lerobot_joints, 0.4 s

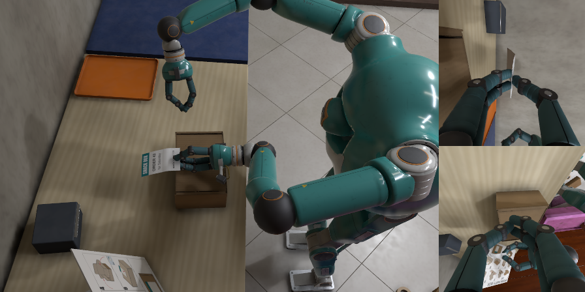R joints 108 49 -93 60 -44 77 19, 585 -115 169, -16 45 -88, -98 -13 12, 0, tips 0 -5 145, 12 4 146, -12 4 146. L joints 99 43 -105 116 -6 -95 -58, 588 80 166, 99 2 -11, 11 3 99, 0, tips 0 7 145, 12 -6 146, -12 -6 146. Torso joints 451. Base. Camera 520 757 1171, -4 -59 -81, -100 0 4
{"right_j1.pos": 108.2, "right_j2.pos": 49.4, "right_j3.pos": -93.4, "right_j4.pos": 59.7, "right_j5.pos": -43.8, "right_j6.pos": 76.8, "right_j7.pos": 19.2, "right_grip.pos": 0, "right_thumb_x.pos": 0.0, "right_thumb_y.pos": -5.1, "right_thumb_z.pos": 145.1, "right_index_x.pos": 11.5, "right_index_y.pos": 3.8, "right_index_z.pos": 146.2, "right_middle_x.pos": -11.5, "right_middle_y.pos": 3.7, "right_middle_z.pos": 146.4, "left_j1.pos": 98.7, "left_j2.pos": 42.6, "left_j3.pos": -104.8, "left_j4.pos": 116.0, "left_j5.pos": -5.6, "left_j6.pos": -94.9, "left_j7.pos": -58.1, "left_grip.pos": 0, "left_thumb_x.pos": 0.0, "left_thumb_y.pos": 6.9, "left_thumb_z.pos": 145.0, "left_index_x.pos": 11.5, "left_index_y.pos": -5.7, "left_index_z.pos": 146.2, "left_middle_x.pos": -11.5, "left_middle_y.pos": -5.8, "left_middle_z.pos": 146.2, "t1.pos": 451.1, "forward.pos": 0.0, "left.pos": 0.0, "turn_left.pos": 0.0}

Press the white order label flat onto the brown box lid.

{"right_j1.pos": 108.2, "right_j2.pos": 49.4, "right_j3.pos": -93.3, "right_j4.pos": 59.7, "right_j5.pos": -43.8, "right_j6.pos": 76.8, "right_j7.pos": 19.2, "right_grip.pos": 0, "right_thumb_x.pos": 0.0, "right_thumb_y.pos": -3.1, "right_thumb_z.pos": 144.3, "right_index_x.pos": 11.5, "right_index_y.pos": 2.0, "right_index_z.pos": 145.5, "right_middle_x.pos": -11.5, "right_middle_y.pos": 2.0, "right_middle_z.pos": 145.7, "left_j1.pos": 96.3, "left_j2.pos": 30.8, "left_j3.pos": -104.1, "left_j4.pos": 119.8, "left_j5.pos": -7.3, "left_j6.pos": -111.3, "left_j7.pos": -60.3, "left_grip.pos": 0, "left_thumb_x.pos": 0.0, "left_thumb_y.pos": -4.3, "left_thumb_z.pos": 139.8, "left_index_x.pos": 11.5, "left_index_y.pos": 1.7, "left_index_z.pos": 142.7, "left_middle_x.pos": -11.5, "left_middle_y.pos": 3.0, "left_middle_z.pos": 142.2, "t1.pos": 451.1, "forward.pos": -0.1, "left.pos": 0.0, "turn_left.pos": 0.0}
